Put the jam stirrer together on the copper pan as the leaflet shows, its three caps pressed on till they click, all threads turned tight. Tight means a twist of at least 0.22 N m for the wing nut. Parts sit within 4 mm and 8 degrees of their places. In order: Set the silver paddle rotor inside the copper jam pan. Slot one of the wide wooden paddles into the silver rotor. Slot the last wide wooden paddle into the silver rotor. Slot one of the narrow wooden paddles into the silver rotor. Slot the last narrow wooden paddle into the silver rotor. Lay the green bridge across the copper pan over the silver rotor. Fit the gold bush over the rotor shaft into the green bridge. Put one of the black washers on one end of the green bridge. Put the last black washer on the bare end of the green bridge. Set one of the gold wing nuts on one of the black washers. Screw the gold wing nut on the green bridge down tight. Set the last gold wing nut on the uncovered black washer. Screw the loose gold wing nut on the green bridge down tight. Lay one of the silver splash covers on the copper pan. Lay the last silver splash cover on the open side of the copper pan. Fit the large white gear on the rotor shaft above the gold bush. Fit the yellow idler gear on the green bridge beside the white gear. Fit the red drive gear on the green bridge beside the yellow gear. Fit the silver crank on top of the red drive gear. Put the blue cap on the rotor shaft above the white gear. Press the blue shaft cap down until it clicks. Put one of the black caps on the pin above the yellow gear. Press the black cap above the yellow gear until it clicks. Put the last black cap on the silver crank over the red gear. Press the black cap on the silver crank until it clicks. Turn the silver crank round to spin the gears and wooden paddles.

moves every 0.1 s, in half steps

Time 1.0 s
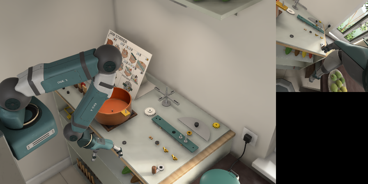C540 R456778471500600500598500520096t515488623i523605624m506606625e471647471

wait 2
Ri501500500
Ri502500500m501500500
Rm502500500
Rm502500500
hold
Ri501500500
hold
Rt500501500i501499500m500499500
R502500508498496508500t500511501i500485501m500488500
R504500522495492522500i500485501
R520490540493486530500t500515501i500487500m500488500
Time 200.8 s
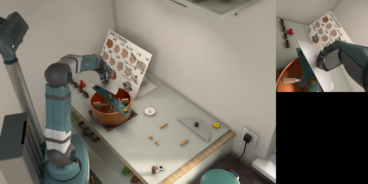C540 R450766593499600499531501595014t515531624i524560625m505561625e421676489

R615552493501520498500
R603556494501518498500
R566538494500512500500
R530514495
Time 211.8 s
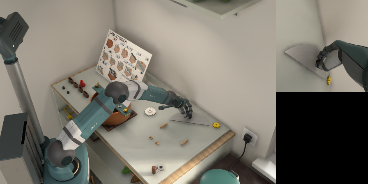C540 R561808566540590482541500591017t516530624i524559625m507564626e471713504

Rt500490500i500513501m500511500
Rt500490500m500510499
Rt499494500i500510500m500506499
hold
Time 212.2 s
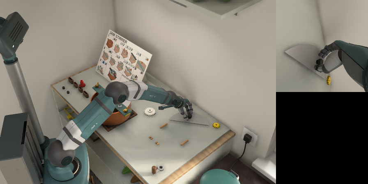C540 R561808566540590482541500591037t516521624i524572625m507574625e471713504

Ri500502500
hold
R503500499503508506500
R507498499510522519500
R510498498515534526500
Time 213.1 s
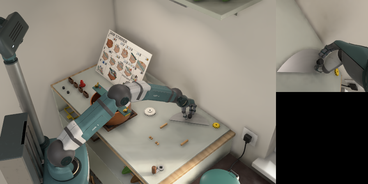C540 R562808566511599489570500571037t515521624i524573625m507574625e474716504

R506498497524542519500
R505498496525542518500
R505498496526542516500
R503500495526542514500
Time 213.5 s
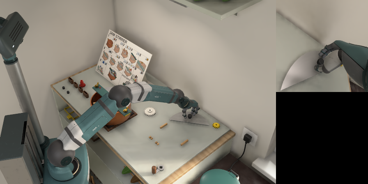C540 R563808566497600506588500547037t515521624i524573625m507574625e475716502

R501500494530542511500
R501500494531542510500
R502500492532540508500
R502500492533538506500
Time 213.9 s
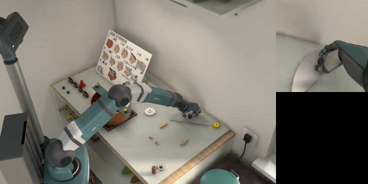C540 R563808565494596529598500520037t515521624i524573625m507574625e474714501

R500500491537538504500
R499502493529528502500
R499502497515514501500
R500500500
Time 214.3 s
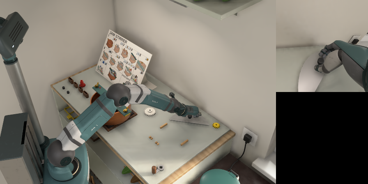C540 R563808565500588547600500500037t515521624i524573625m507574625e474712499

hold
hold
Rt500505500i500495500m500496500
hold
Ri500495500m500496500
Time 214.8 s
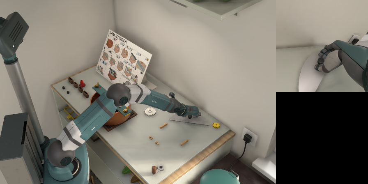C540 R563808565500588547600500500034t515523624i524571625m507572625e473712500

Rt500504500i500495500m500496500
Rt500503500i500495500m500496500
Rt500503500i500495500m500496500
Rt500504500i500495500m500496500
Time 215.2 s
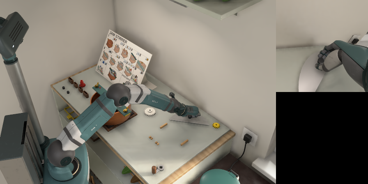C540 R563808565500588547600500500023t515527624i524564625m507567625e473712500

Rt500504500i500495500m500496500
Rt500504500i500495500m500501500
Rt500504500i500495500
Rt500499500i500494500
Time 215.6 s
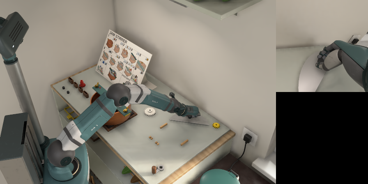C540 R563808565500588547600500500017t516531625i524559626m507566625e473712500

Rt500506498i499496498m499495499
Rt501513496i498494497m499492498
Rt501510497i498497498m499494499
R500498500494494499500t501511497i499497499
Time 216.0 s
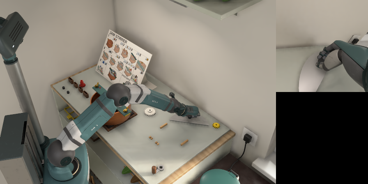C540 R563808565500588547600500500013t515532624i524557625m506565625e474712500

R502496501483484498500t501512496i499495498m500494498
R502494501476476499500t501513496
R501494503474474498500t501513496i499494498m500493497
R498494504474472498500t501515496i499494498m500491497
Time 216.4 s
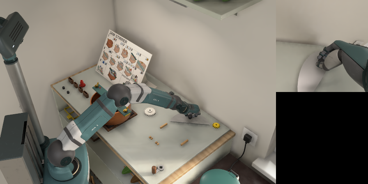C540 R563807565496594533599500514012t516533624i523556624m506565625e474713500

R496496503475470496500t501516495i499494498m500490496
R496496503476468494500t501518494i499494498m500489496
R496498503477468492500
R496498503478468491500i499494498m499487495
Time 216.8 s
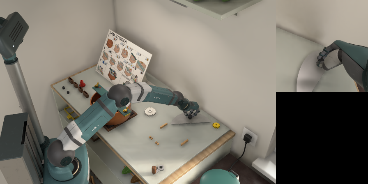C540 R563807565494599515594500535009t516535624i524554624m507565626e474714501

R496498503480468491500
R497498501481470490500
R496498500482468488500t500517494i499497499m500485494
R493500501482468488500
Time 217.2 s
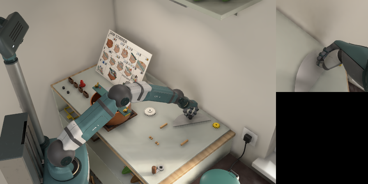C540 R562807564500600500583500555007t516536623i523552623m506565626e474715502

R493500501482468486500
R494500499482468486500
R494500499483468484500
R494500499484468483500t498515494m499484493
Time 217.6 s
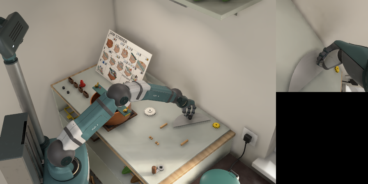C540 R561807564512599489569500573005t518538623i523551623m507565626e473714503

R494502499485470481500
R493502496485470481500t500513495i499494498m499492497
R493504496486470479500
R493504496487472477500
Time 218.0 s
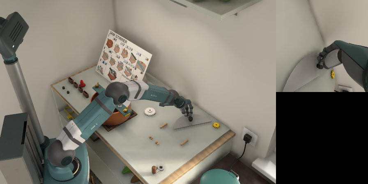C540 R561808563529594483552500586000t515545621i524552624m506553621e471712503

R493506496488472476500t500495504i500499502m501507504
R495504497490478481500
Rt500497503
R500502500t500499500i499496498m500499500
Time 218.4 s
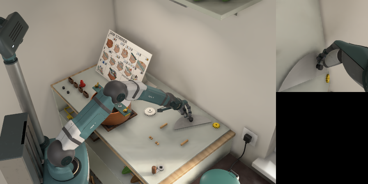C540 R560808563543588482538500592000t515542624i524552626m506560625e470710503

R500502500500500500500t501510496i498493497m500493498
R500500500t502517493i498490496m499490496
Rt503519492i497490496m499491496
R500500500t503517493
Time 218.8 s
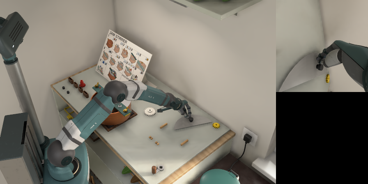C540 R560808563544588482538500592000t514546622i524550625m506554623e470710503

R501500498t502511496i497493497m500497499
R503500499t502503499i499496498m501500500
Rt501498500i501499499m500503501
Rt501498500i501499500
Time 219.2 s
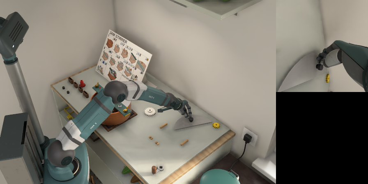C540 R561808563543588482539500592000t514544623i524551625m506555624e470710503

hold
hold
R500494500504510509500t501499500i500499499
R501488503510520519500t501492501i501507501m501505501
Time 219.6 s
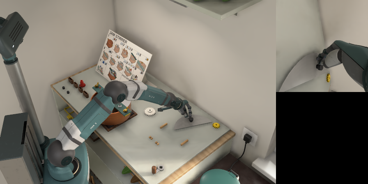C540 R561808563539590482542500591000t514543623i524550625m506557624e471710503

R503488504515528524500t501483502i501516501m501513501
R504494500515532524500t501478501i500522500m501517500
R505498498516534525500i499518499m500513500
R505498498517534523500
